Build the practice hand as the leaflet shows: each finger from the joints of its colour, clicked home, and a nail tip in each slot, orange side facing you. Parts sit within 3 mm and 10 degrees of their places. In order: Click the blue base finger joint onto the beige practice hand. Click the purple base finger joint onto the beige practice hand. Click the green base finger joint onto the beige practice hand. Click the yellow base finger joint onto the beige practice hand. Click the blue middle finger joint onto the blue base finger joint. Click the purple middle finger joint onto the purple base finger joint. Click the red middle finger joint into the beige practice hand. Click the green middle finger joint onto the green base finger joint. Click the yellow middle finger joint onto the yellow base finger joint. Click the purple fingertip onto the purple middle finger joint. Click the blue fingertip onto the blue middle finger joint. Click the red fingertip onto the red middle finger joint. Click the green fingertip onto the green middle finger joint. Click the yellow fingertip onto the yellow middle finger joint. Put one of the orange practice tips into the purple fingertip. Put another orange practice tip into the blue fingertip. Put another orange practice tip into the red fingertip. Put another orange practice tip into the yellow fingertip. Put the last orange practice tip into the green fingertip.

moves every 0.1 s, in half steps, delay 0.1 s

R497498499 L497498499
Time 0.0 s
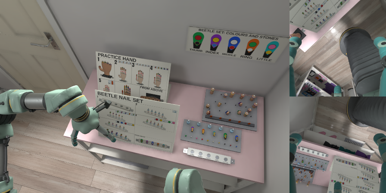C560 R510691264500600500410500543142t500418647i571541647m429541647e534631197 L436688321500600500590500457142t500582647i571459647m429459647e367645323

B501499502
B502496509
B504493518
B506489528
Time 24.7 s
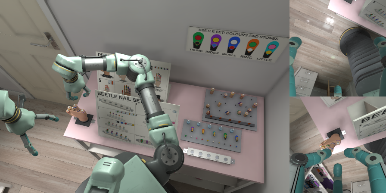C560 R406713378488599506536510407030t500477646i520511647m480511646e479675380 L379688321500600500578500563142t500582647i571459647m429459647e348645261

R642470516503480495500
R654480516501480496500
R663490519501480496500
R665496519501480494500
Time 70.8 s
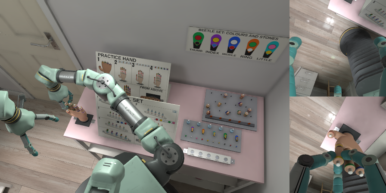C560 R376741379497600493597502475012t500487645i513508646m488508646e446681364 L380688321500600500578500563142t500582647i571459647m429459647e348645261

R504502499
R504494499
R504492499
hold
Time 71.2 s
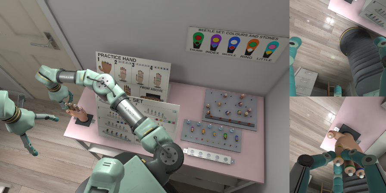C560 R376742379497600492597501475012t500487645i513508646m488507646e446681363 L379688321500600500578500563142t500582647i571459647m429459647e348645261

hold
Rt500517491i475486483m524488484
Rt500506497i491495495m509495495
Rt500499500i501500500m499500500
Rt500498500i502501500m499501500
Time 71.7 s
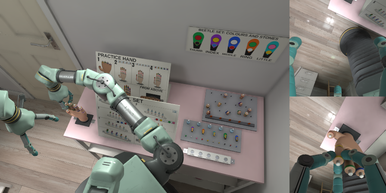C560 R376742379497600492597501475013t500487646i513508646m487508646e446681364 L379688321500600500578500563142t500582647i571459647m429459647e348645261

Rt500497500i502501500m498501500
Rt500497499i503502499m498502499
Rt500494500i504502500m495503500
hold
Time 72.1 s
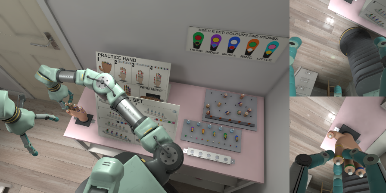C560 R376741379497600493597501475020t500483646i516510646m484509646e446680364 L379688321500600500578500563142t500582647i571459647m429459647e348645261

Rt500496501
Rm499500500
R503494495
R503478495t500499500
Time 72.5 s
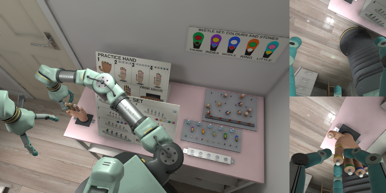C560 R376741379497600493597501475029t500478646i519511646m480512647e446680364 L379688321500600500578500563142t500582647i571459647m429459647e348645261

R508458497
R520432499500502500500
R541416502500508500500
R570400505500518500500
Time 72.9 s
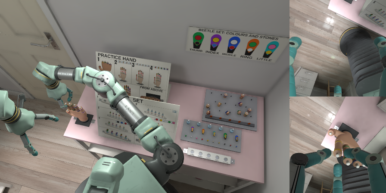C560 R377734379497600493597501474029t500477646i519511646m480512647e447677364 L379688321500600500578500563142t500582647i571459647m429459647e348645261

R594394505500530500500
R611398509498540500500e609446550
R619410508498546498500e610456543
R625426509498548498500e616468540
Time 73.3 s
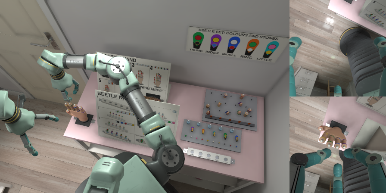C560 R392717381495600493591502458030t500477646i519511646m480511647e462666371 L379688321500600500578500563142t500582647i571459647m429459647e348645261

R633436509500550498500e621472536
R641450510500550498500
R648462511498552498500
R656476512498550498500
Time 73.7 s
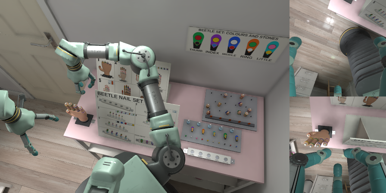C560 R415707383494600495575501433030t500477646i519511646m480511647e485660378 L379688321500600500578500563142t500582647i571459647m429459647e348645261

R660486513498550498500
R664498513499550496500
R664506513499550496500
R662518513499550496500
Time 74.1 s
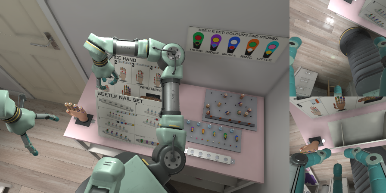C560 R442705385493600496552501414030t500477646i519511646m480511647e511662380 L380688322500600500578500563142t500582647i571459647m429459647e348645261

R660526511500550498500
R658538512500550498500
R653548510500550498500
R650558511499550496500
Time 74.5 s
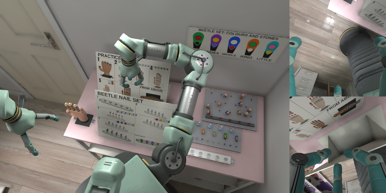C560 R469710388493600498524500403030t500477646i519511646m480511647e537668376 L380688322500600500578500563142t500582647i571459647m429459647e348645261

R647566509499550496500
R645572510499550496500
R643576510500550498500
R643578510500550498500
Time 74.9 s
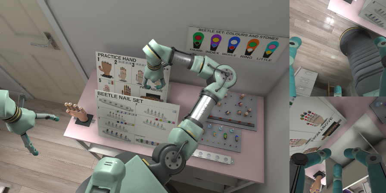C560 R498724390494600500491500400030t500477646i519511646m480511647e564683362 L380688322500600500578500563142t500582647i571459647m429459647e348645261

R643576510502550498500
R646574512502550498500
R648568511501550496500
R650564513501550496500e559544414
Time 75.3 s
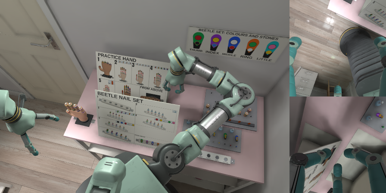C560 R519736392494600502465500406030t500477646i519511646m480511647e575690351 L380688322500600500578500563142t500582647i571459647m429459647e348645261

R652558513501550496500e548542420
R654552512502550498500
R656546512502550498500
R658542514502550498500
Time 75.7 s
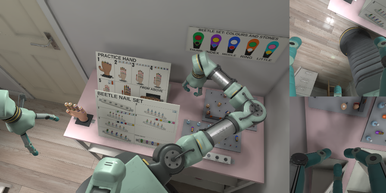C560 R545746395496600503439500420030t500477646i519511646m480511647e585697336 L380688322500600500578500563142t500582647i571459647m429459647e348645261

R658538514501550496500e517518457 L499498496
R654538516501550496500e511518468
R648542517501548496500e504518485
R632546518502540498500e499514496
